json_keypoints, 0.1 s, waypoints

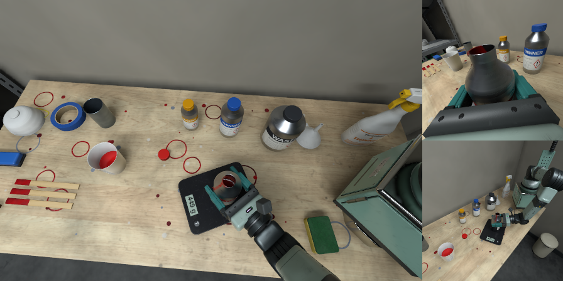R 311 -369 113, -5 -97 -22, -100 5 0, 76. Camera 415 -301 644, -28 -31 -91, -76 65 1
{"arm": {"points": [317.8, -252.2, 140.1, 359.4, -371.6, 113.1, 263.3, -366.4, 113.3]}}

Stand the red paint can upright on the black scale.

{"arm": {"points": [317.7, -252.4, 140.2, 348.7, -371.0, 112.3, 273.8, -366.9, 112.7]}}
